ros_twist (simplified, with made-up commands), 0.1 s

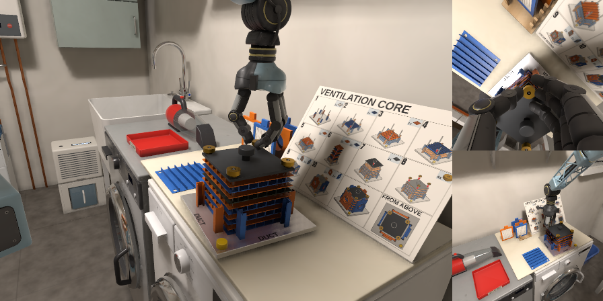R 662 -134 179, 0 0 -100, 33 -94 0, 21, tips 0 -20 175, 30 15 176, 0 24 179, -30 14 176. Base. Camera 92 -519 402, 71 60 -36, 65 -76 3

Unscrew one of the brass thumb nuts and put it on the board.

twist: {linear: {x: -0.005, y: 0.000, z: 0.004}, angular: {x: -0.02, y: -0.01, z: 1.77}}
gripper: {position: 0.006}
thumb: {thumb_x: 0.000, thumb_y: 0.000, thumb_z: 0.000}
index: {index_x: 0.000, index_y: 0.000, index_z: 0.000}
middle: {middle_x: 0.000, middle_y: 0.000, middle_z: 0.000}
ring: {ring_x: 0.000, ring_y: -0.009, ring_z: 0.000}
cmd_vel: {linear: {x: 0.000, y: 0.000}, angular: {z: 0.00}}
